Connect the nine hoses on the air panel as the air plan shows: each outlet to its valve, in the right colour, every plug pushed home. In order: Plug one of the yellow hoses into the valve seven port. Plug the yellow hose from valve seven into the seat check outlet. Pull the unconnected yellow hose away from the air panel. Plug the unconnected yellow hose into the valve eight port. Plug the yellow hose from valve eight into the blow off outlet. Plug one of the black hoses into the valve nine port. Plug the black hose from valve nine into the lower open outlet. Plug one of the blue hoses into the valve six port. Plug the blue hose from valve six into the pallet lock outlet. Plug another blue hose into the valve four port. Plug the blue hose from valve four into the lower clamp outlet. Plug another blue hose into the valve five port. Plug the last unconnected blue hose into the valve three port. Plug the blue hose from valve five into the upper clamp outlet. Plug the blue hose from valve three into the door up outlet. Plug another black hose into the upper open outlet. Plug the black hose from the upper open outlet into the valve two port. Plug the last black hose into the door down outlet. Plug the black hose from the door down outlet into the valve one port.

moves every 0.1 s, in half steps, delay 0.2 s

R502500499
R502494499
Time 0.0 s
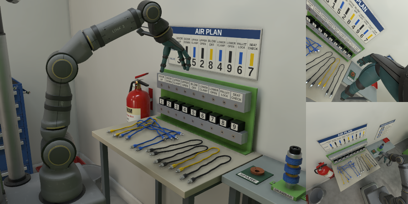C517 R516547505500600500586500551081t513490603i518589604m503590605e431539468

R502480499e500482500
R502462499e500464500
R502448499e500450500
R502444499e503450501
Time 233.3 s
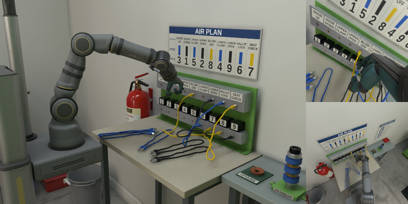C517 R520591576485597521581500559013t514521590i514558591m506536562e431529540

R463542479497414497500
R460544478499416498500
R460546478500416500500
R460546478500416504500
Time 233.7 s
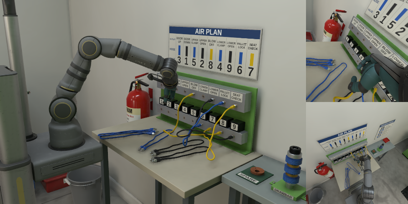C517 R513599572481598508539500592013t514521590i514558591m506536562e438532539

R460548478500416506500
R460550478499418509500
R460552478498418510500
R461552479496420510500
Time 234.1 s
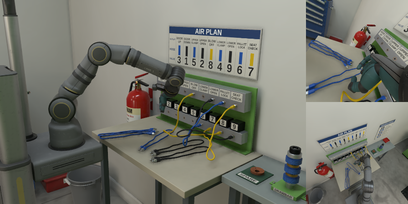C517 R505608567477597497487500599013t514521590i514558591m506536562e447538539

R461554479493420509500
R459558480493420509500e524530531
R458560478492422508500
R461562479494428507500
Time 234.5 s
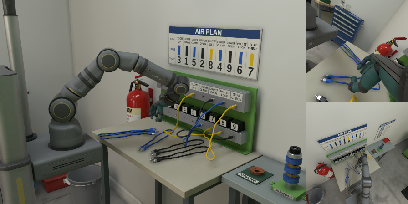C517 R498617563477596483440500580013t514521590i514558591m506536562e454544541

R464562482495438504500
R473560487496460502500
R481556491
R491538493
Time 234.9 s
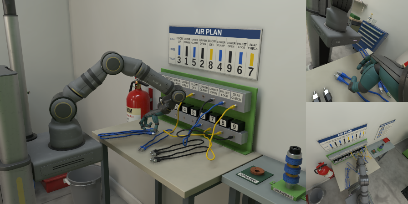C517 R491629559483594471412499548013t514521590i514558591m506536562e457548546

hold
hold
hold
R486516497495500489500
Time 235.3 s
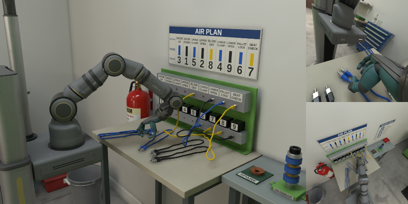C517 R489635558485594470410500544013t514521590i514558591m506536562e458550547

R472534496491498478500
R461546495486498471500
R463546494487498473500
R474540496490500482500
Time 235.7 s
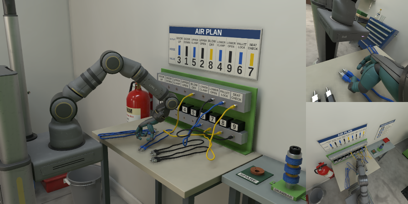C517 R487639557493594466410509543013t514521590i514558591m506536562e456548548

R488532498496500491500
R496522502
R496512502
R491510504t500500501
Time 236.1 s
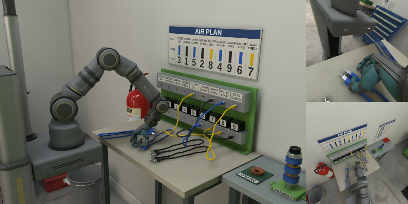C517 R483646556502592461412520542013t514521590i514558591m506536562e452545550

R483510507500502500500
R476510510501504502500
R472510512501508502500t499501501
R472508512501508502500t499501501i499503503
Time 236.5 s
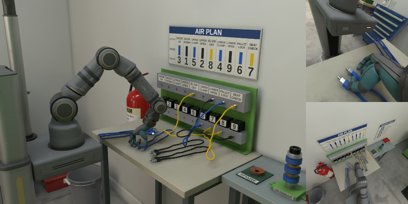C517 R480647557503592461412521543012t515521590i515555590m506536562e452544550

R479506511501508502500i499505503
R491492504502506506500t500500499i498507504
R506480498504502509500t500500499i498508504
R530472488508498514500i498507503
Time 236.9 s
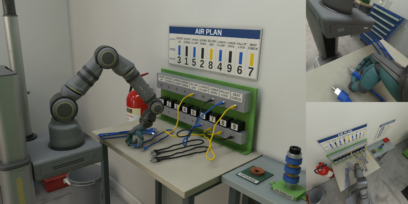C517 R476647559500592462414520547010t514522591i515553590m506536562e450543550

R550470479510494520500i500501500
R563470474511490521500i500498498
R562472472509490522500i501497498
R542482480506494515500
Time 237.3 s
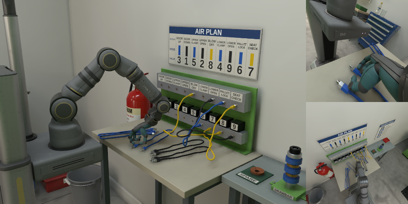C517 R482643557492594466412509546014t514522590i514560593m506536562e453545548

R520492490i500499500
hold
hold
hold
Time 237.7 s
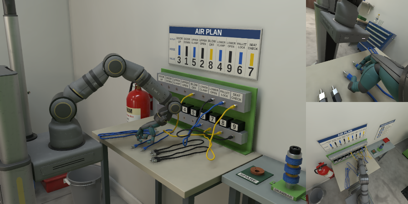C517 R488640554485594470410500543013t514521590i514557592m506536562e459551546

R504510505500502500500
R507522506500506500500
R504534498500506500500
R496538491
R494532490e507512506
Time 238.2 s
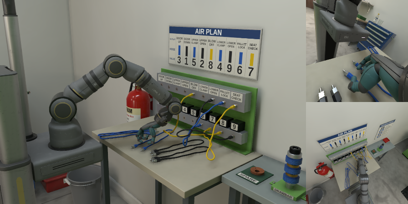C517 R489641555485594470410500544013t514522590i514557592m506536562e460552546

R496524495
hold
R500506500
hold
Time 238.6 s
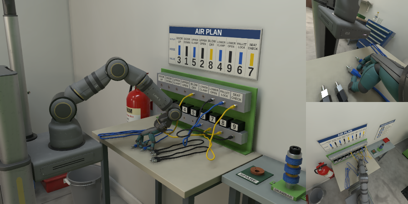C517 R488647553484594470411500546013t514522590i514557592m506536562e461554547

hold
Rt500504500i500495500
hold
hold
Rt500503501i501496501
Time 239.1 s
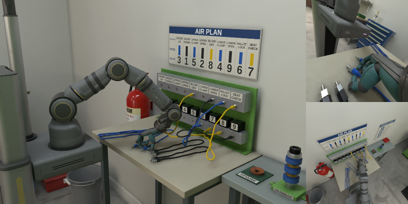C517 R488648553484594470411500546010t515523590i515555591m506536562e461555547

Ri501496501
Ri501496501
Rt500503499i500496498
Rt501513493i502488492m500500498
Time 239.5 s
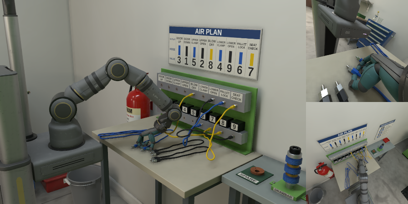C517 R488648553485594470411500546005t515525590i516550592m506536562e461555547

Rt502522487i504481485m500500497
Rt503523486i505481485
R500500500t503523486i505479485m500500497
Rt503521488i504480487
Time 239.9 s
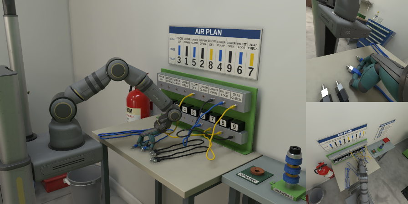C517 R488648553484594470411500546001t515528589i516548590m506536560e461555547

Rt503517491i504483490m500500497
Rt502513494i503487493
Rt502513493m500500497
Rt502516491i503484490
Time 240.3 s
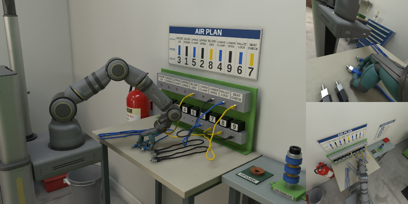C517 R488648553484594470411500546001t515529589i515548591m506536556e461555547

R502498499t503520488i504481487m500500498
R502494499t503522486i505480485m500501499
R500488500m500501499
R500480500t503518490i503483489m500501499
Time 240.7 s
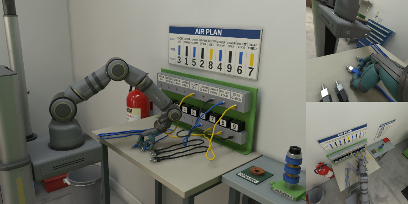C517 R488648553484594470411500546001t515529589i516547591m506536554e461555547

R502474504500506500500t503514493i503487492m500501498
R508466510500514500500t502510495i502490495
R516460517500528500500
R522452527502542499500
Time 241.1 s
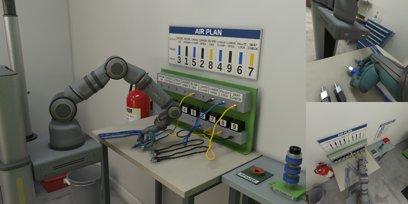C517 R488644554484594470412500548002t514528590i515548591m506538552e460553547

R530448535502554499500
R533448543502562499500
R536450544502566499500t503514492i503488492m500500501
R536452544503568497500t503516491i503486491
